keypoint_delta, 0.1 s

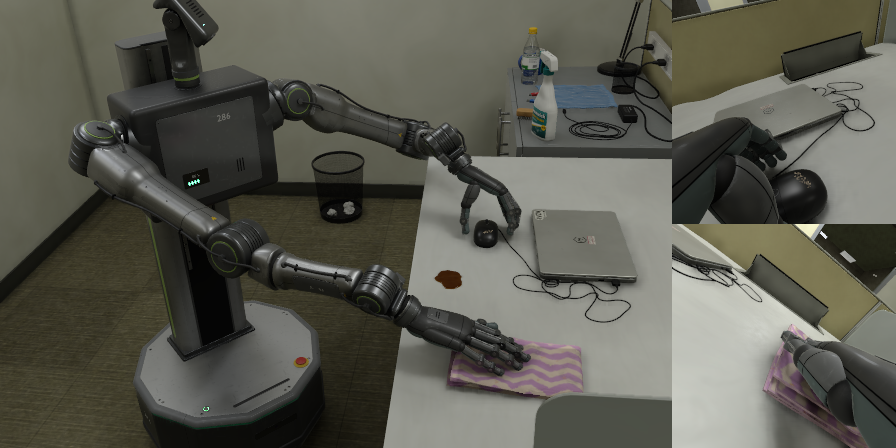R 196 923 1042, 26 96 -7, 93 -27 -24, 32, tips 66 123 89, 31 167 120, 5 180 124, -20 167 122, -43 137 112. L 324 859 1473, -4 93 -38, -97 5 22, 90, tips 18 -2 148, 25 -109 149, 5 -109 149, -15 -111 145, -32 -108 129. Camera 1639, -3 49 87, 100 6 0

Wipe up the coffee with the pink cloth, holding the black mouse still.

R500501500503498499495502501t500500500i500500500m500499501r500499501l500501499 L500503499504499499495499501t500497500i500503500m500502500r500502500l500502501
